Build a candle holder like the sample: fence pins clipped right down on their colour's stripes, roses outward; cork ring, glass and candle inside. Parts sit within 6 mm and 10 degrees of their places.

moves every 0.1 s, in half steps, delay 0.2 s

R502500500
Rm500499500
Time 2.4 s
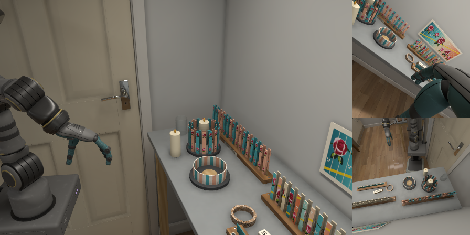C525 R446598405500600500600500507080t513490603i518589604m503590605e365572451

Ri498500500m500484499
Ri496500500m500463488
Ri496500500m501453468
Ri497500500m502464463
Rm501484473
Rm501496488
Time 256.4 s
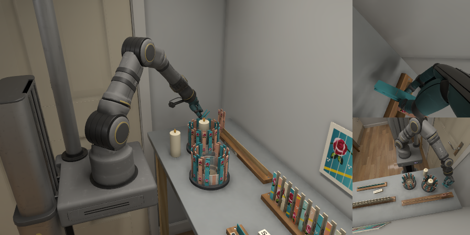C525 R530636546551582474523516596002t514528604i516548605m505538553e471545478

R482518507504546432500
R482516509504544432500
R485514505502536443500
R489512502501526460500
R494508499500516476500
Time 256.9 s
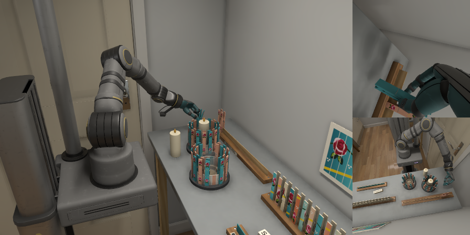C525 R527637547570557457553498585002t515528604i516548605m505538553e452558492

hold
hold
hold
hold
hold
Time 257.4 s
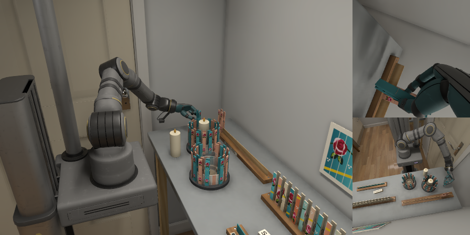C525 R525638547574544449562487578002t515528604i516548605m505538553e448567496

hold
R504498501
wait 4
R500502498498500500500
R500506498494500499500
R500512498490500498500
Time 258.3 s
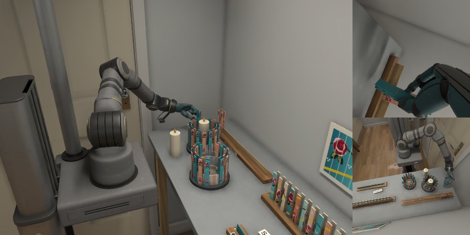C525 R526638547574544449562487578002t515528604i516548605m505538553e448568497

R502518498486500499500
R502520500486500499500
R502520500488500500500
R500514500
R500510498
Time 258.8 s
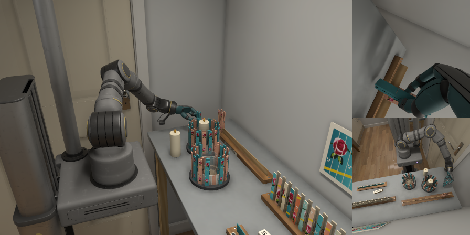C525 R526641547574539446562492578002t515528604i516548605m505538553e449570498

hold
R502502498t502511497i500489496
Rt501504499i500496499
Rt500499500i500501500
Rt500499500i501501500
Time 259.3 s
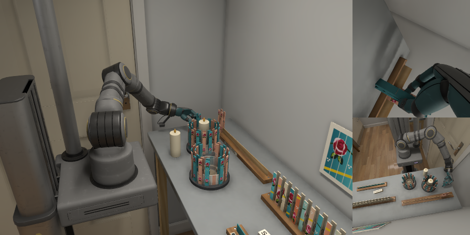C525 R526643547574538445562494579003t515528604i515548605m505538553e449572498

Rt500498500i500501500
Rt500498500i500502500
Rt500494500i500507500m500500501
Rt499493500i499508500m500499505
Rt499496500i498506500m500499506
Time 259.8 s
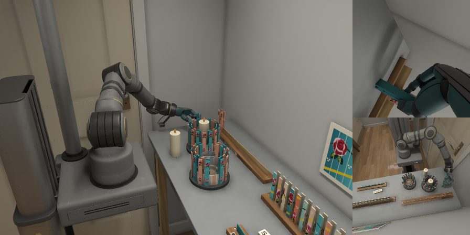C525 R526643547574538445561494579007t514525604i515552606m505538553e449573498

Rm500499506
Rt499500500m500500504
Rm500500502
Rm500500502
hold
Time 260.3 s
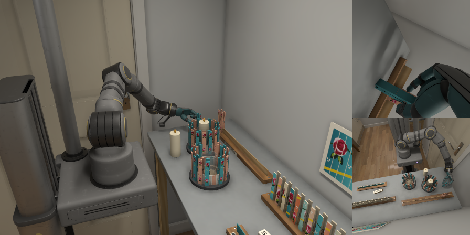C525 R526643547574538445561494579015t513520604i513559606m505536561e449572498

hold
Rt500499500i499502500
Rt500493501i499509501
Rt500482502i499520501
Rt500476500i500525498
Rt500477498i501521497
Ri501511497
hold
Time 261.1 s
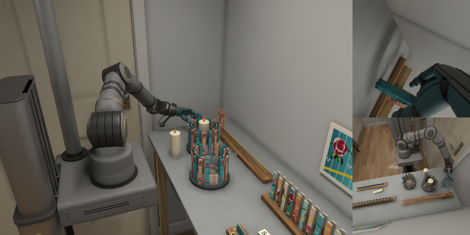C525 R526643547574538445561494579040t513504606i512578607m505536562e449572498

hold
hold
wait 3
R491494504t500507501i500498501
R481490513t500510499i499493501
R465482526t500513494i500488495
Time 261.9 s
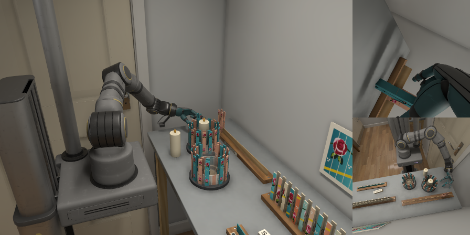C525 R526643547574538445561494579060t513490603i513588604m505536562e449572498

R457474533502500502500t500513488i500488491
R463466526510502512500t500510488i500489486
R479458514522504526500t500511492i500491491
R495448503539506544500t501510496i501490495
R507438497550508558500t501507499i501495500
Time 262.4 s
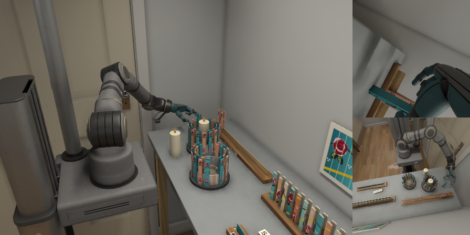C525 R519639552574539445562494579033t513508594i513572596m505536562e448571498

R509432494557508567500t500502499i500497499
R510430492558508570500t500499500i500498500
R510436492554508561500t500501500i500496500
R510448492546512549500
R512468492537528533500t500503500
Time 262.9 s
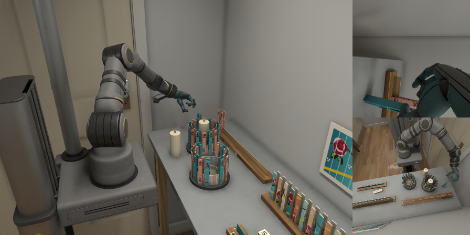C525 R519629553548579462568494573021t514516590i513563591m505536562e455551487

R514486490529546520500t500502499i501496499
R517500487524568511500t500501500i500499500
R519504485523582506500i500498499
R519504483526590505500t501501500i500501500
R519504483526594505500t500501500
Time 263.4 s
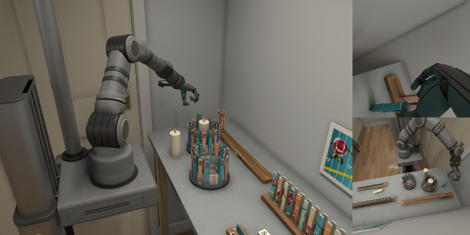C525 R520623552521595479584494554015t514519590i514558591m505536562e461545480

R520504481526594505500
R520506481525594507500
R520506481526590505500
R518504481524584504500
R513504484520566504500
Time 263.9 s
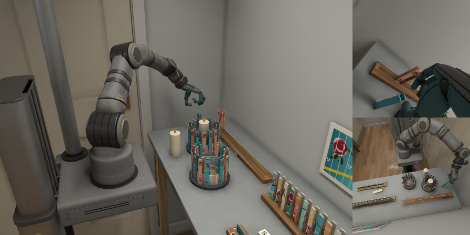C525 R523624549506599488599493491015t514520591i514559591m505536562e462553487

R510502488514546503500
R505500493508526501500
hold
hold
hold
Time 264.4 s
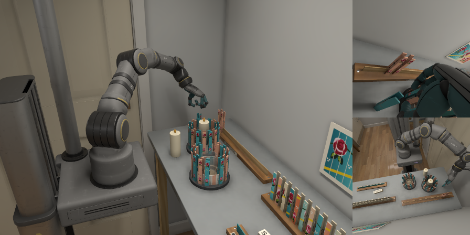C525 R525625546501600500586499448015t514520591i514559591m505536562e466559490

R502504498
R505512497500498502500
R507524495
R509534496500496500500
R507542495
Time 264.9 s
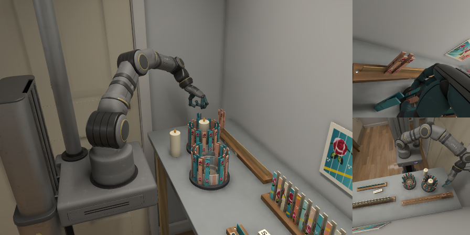C525 R526626546500600500585500447015t514520591i514559591m505536562e466559491

R505544497500498500500
R503536496
R502526498
hold
hold
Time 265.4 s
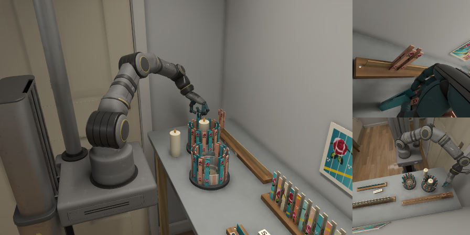C525 R527634546500600500586500448015t514520591i514559591m505536562e467562492

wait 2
Rt501506500i501495500
R500500498500498500500t501511500i501489500
Rt500504499i500497499
Rt500498500i500499500
Rt500499498i501496498
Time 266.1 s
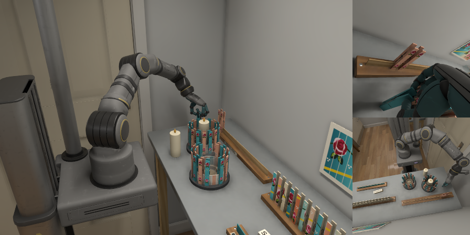C525 R527636546500600500586500448008t514524591i515554592m505536562e467562492

R502498498t501507496i502489495m500500498
Rt502514493i503485492m500500497
hold
Rt502514494i503486493m500500497
Rt501514494m500500497
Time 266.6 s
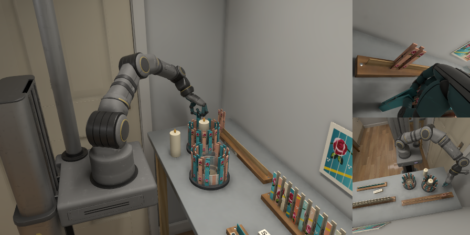C525 R527636546500600500586500449005t515525589i515550590m505536560e467562492

Rt501515493i503487493
Ri503487493m500500497
hold
Rt501512494i502488494m500500498
Rt501511495i502490494m500501498
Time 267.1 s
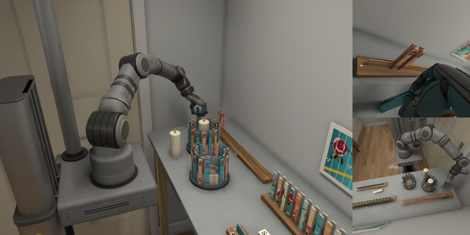C525 R527636546500600500586500449001t515528590i515547591m505536556e467562492

Rt501509496i502491495
Rt500507496i500493495
Rt500506497i499494496m500501499
Rt500506497
Rt501506497i500494496
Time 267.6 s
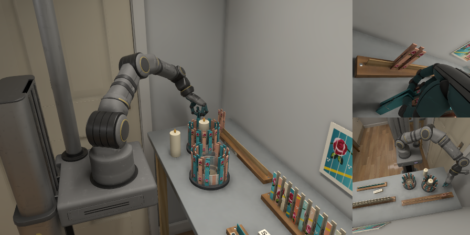C525 R527636546500600500586500449003t515527590i518548592m505537553e467562492

Rt501507497i500493496
Rt501508496i501491495
Rt501510496i502490495
Ri502489494
hold
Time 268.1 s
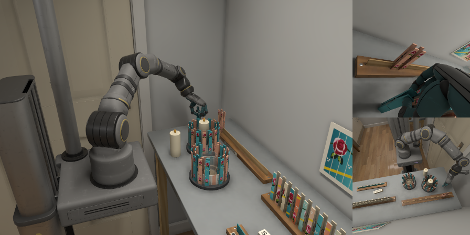C525 R527636546500600500586500449005t514526591i515550592m505538553e467562492

hold
hold
hold
hold
R500486498
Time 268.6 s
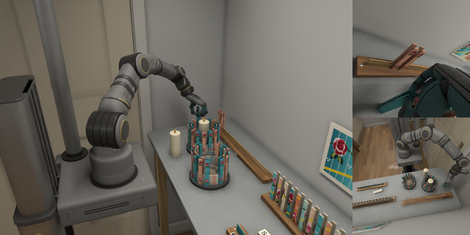C525 R527636546500600500586500449005t514526591i515549592m505538553e467562492

R500470498
R500444498
R502426498
R509420498500492500500
R515422495500484500500
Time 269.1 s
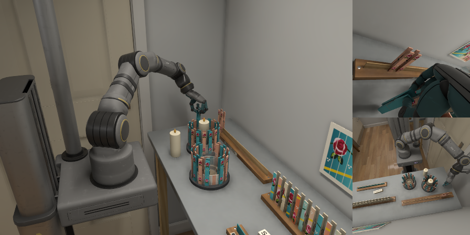C525 R527631546500600500586500449005t514526591i515549592m505538553e467561491

R528416491500470500500
R539404489500460500500
R545398486500454500500
R546400484500452500500
R540422479500456500500
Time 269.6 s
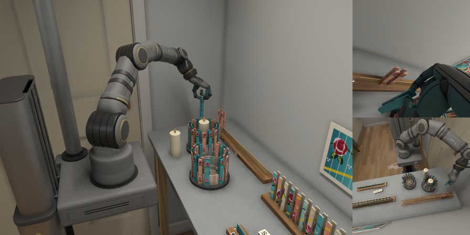C525 R531613545500600500593500464005t514526591i515549592m505538553e467552486

R538446470500460500500
R546470447500458500500
R554482427500452500500
R564486408500446500500
R564490404502444500500
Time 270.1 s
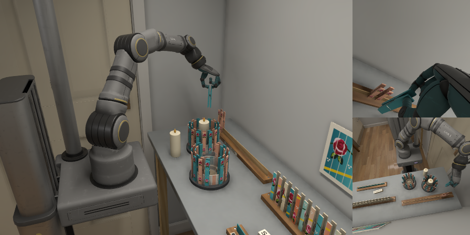C525 R540600539500600500600500495005t514526591i515549592m505538553e468543476

R557492413502448498500
R547494423500454498500
R528494424500454498500
R513496417500452500500
R502498403500444500500
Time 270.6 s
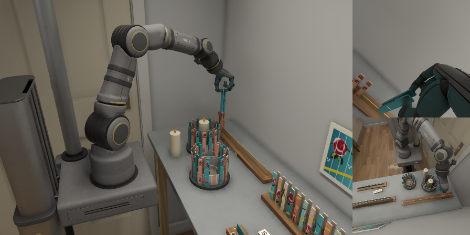C525 R551598522500600500595500531005t514526591i515549592m505538553e471534460

R497498394500440500500
R496498398500440500500
R495500408500444500500
R481504423500450500500
R465508435500452500500
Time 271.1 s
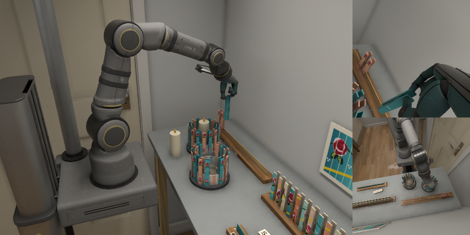C525 R552598502500600500577500564005t514526591i515549592m505538553e469530446

R445514435500446500500
R432518429500440500500
R426520426500436500500
R428520428500440500500
R443528443500454500500
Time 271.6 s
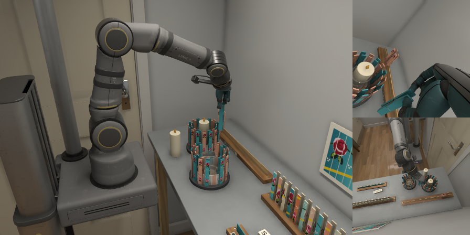C525 R542601487500600500548500588005t514526591i515548592m505538553e464528440

R463538459500470502500
R481562472
R490580478498494502500
R495578483
R496562487
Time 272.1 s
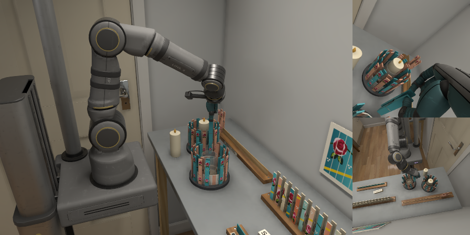C525 R533609478500600501523499597005t514526591i515548592m505538553e460527438

R499536492
hold
hold
hold
hold
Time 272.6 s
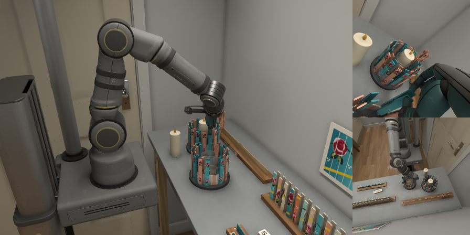C525 R532619476500600500523500597005t514526591i515548592m505538553e465528438

hold
R504502503t502512494i502489493
R506504503t502515493i503486491
R509508506t502515492
R509508508t502516492i501486490
R509508508i502487491
R509506506
